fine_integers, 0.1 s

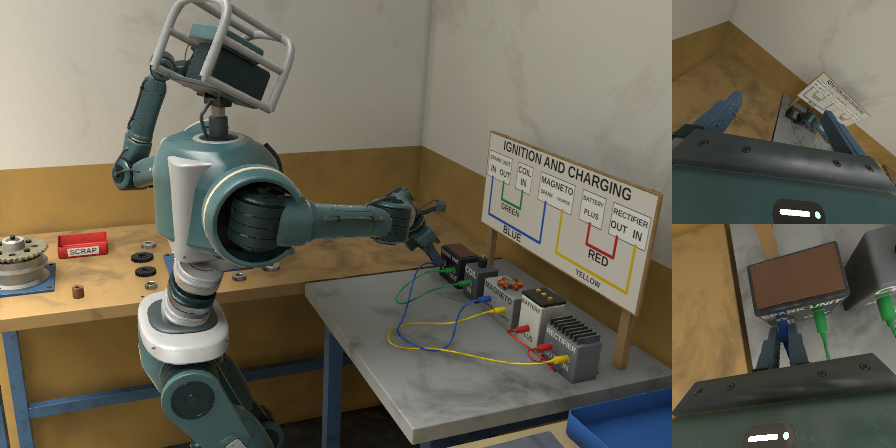R 606 113 56, 58 0 -81, 0 -100 0, 13. L 170 415 464, 96 -5 -29, 7 -91 41, 110. Base. Camera -213 -1315 732, 33 88 -34, 94 -34 3
60646,11301,5640,29904,-5,9566,1285,16985,41494,46360,22646,4479,16625,11000,0,0,0

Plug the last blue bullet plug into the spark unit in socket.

62147,11219,5623,29792,19,9927,50,17243,41556,46294,22664,4488,16595,11000,16,3,0
